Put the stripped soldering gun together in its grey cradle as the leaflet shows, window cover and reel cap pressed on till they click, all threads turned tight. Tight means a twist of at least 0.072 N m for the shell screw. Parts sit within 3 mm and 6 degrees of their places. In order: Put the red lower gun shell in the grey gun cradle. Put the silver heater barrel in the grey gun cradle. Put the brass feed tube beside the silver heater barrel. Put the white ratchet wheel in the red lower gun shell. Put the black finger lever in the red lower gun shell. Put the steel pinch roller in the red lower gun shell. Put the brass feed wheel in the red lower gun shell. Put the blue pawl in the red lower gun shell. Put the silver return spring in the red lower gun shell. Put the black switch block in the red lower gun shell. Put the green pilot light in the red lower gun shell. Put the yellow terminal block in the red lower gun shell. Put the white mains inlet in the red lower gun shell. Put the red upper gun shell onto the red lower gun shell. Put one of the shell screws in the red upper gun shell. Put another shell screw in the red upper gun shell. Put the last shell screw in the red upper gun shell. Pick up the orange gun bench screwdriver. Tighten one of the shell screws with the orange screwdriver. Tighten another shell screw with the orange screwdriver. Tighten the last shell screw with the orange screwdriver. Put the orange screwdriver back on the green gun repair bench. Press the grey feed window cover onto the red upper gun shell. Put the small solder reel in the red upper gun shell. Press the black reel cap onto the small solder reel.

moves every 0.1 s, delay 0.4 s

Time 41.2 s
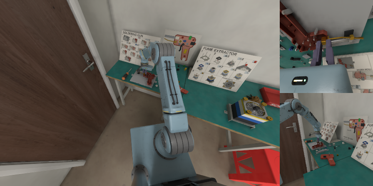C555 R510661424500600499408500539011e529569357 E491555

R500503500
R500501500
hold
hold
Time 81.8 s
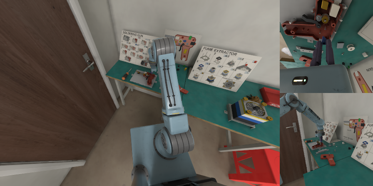C555 R528655422500600501491499600012e527561353 E491555

R492506503500532500500
R493510502500528500500
R496512501500516500500
R498511500
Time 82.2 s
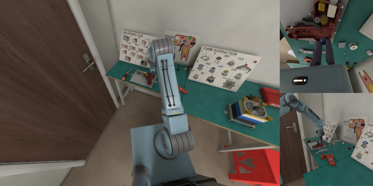C555 R526655422500600501513499599012e524562353 E491555

R500507500501501500500
hold
hold
hold
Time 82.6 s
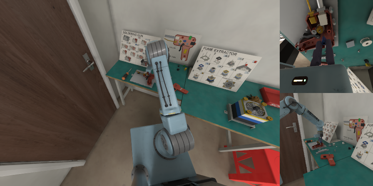C555 R524659423500600501538499592012e520566354 E491555

hold
hold
R500501500
hold
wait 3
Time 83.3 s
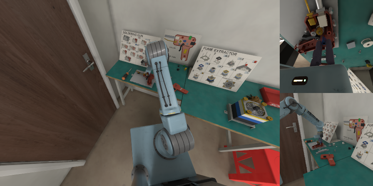C555 R525660423500600501539499592012e520566354 E491555

R501501500499499499500
R501502500
R500502500
R500502500
R500503500
R500504500
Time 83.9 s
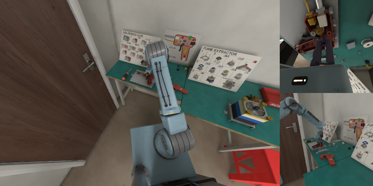C555 R525661423501600500538499593012e520567354 E491555

R500504500
R500504500
R500503500
R500502500
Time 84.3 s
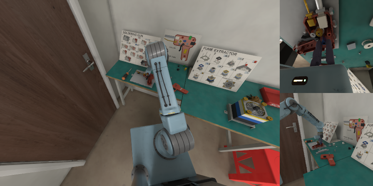C555 R525662423501600500538499593012e519567355 E491555

hold
hold
hold
R500500500500500500504
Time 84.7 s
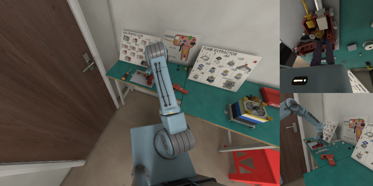C555 R525663423501600500538499593012e519568355 E491555

hold
R500499500
R500498500
R501495501
R501492501
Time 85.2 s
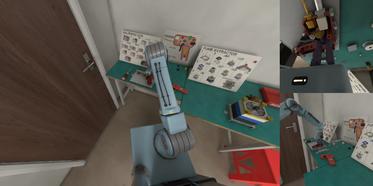C555 R525663423501600501538499593015e519568355 E491555

R506490500
R516488499
R532491498500500500505
R547497496
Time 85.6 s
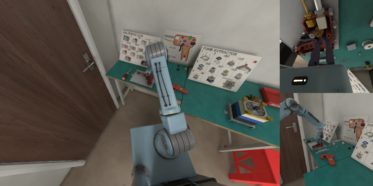C555 R525661423501600500538499593016e520567355 E491555

R558502495
R561503495500501501500e539497503
R558503495e539499502
R558503496
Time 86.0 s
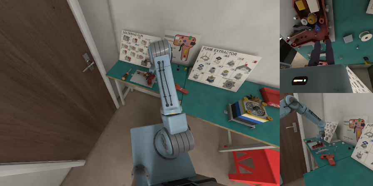C555 R538658422501600501538499593021e527564354 E491555

R555503496500501500500
R551504496
R537506496
R517508498
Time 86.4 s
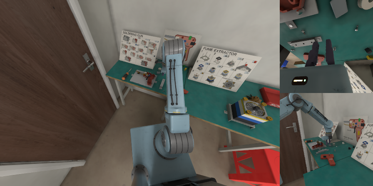C555 R564659420500600501538499592021e543564355 E491555

R504508500
hold
R500501500
hold
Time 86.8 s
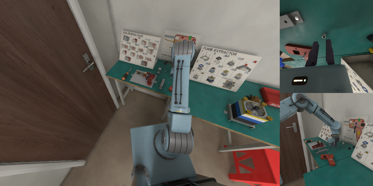C555 R579662418500600501539499592021e553567356 E491555

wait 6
R499507500
R499513500
R499513500
R500510499
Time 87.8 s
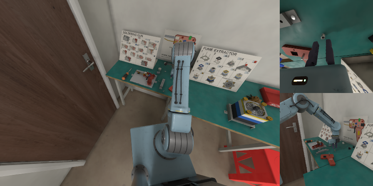C555 R580663418501600501539499592021e553567356 E491555

R500507498
R499504498
hold
R500500499
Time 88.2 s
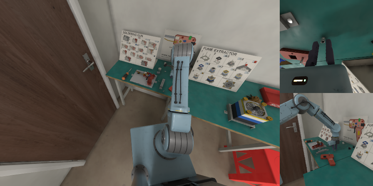C555 R579668418501600501539499592021e553570358 E491555

hold
R500500500500500500479
hold
hold
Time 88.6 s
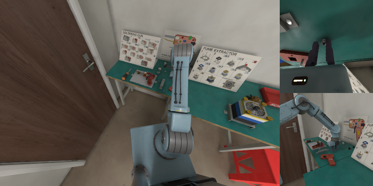C555 R579669418501600501539499592021e553570358 E491555

hold
hold
hold
hold
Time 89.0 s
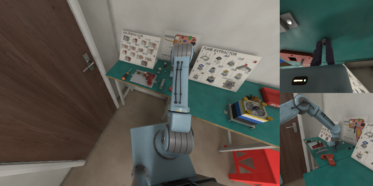C555 R579669418501600501539499592011e553570358 E491555

hold
R496485500
R488472500
R468474500
R449484501
R440489501
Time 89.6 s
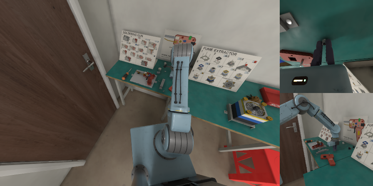C555 R578667417501600501539499592010e552569357 E491555

R440491500
R439493501
R439496500
R446502500e473501496
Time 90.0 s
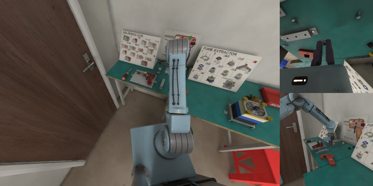C555 R560658418501600501539499592010e540562354 E491555

R455507500
R475511500
R492511500
R500507500
